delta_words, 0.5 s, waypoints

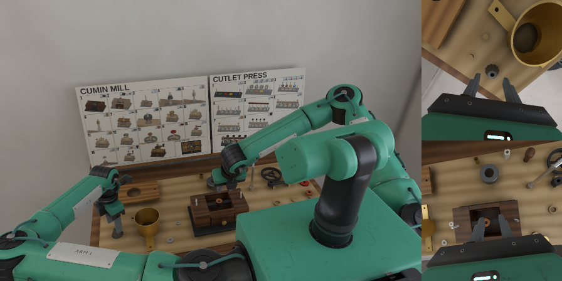R 53 790 890, -11 92 37, 96 0 28, 32. L -335 866 786, 1 100 -2, 69 -2 -72, 52. Camera 932, 0 55 84, 100 0 0

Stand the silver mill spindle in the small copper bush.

R right 120 up 48 away 135 tipnear 10 tipright 3 L right 0 tipaway 0
